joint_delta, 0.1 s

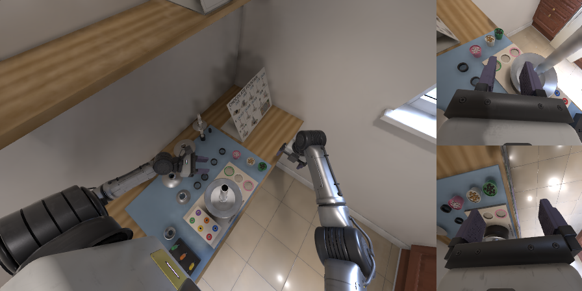R joints 58 5 -58 57 49 -93 41, 628 -45 1030, 0 0 -100, 0 -100 0, 94. L joints -29 35 0 131 68 -36 140, 343 228 1055, 66 -66 -37, -71 -71 1, 42. Torso joints 613. Base. Camera 209 41 1663, 36 30 -88, 64 -77 0

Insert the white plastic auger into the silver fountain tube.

L537515545478493471558500 B500500500
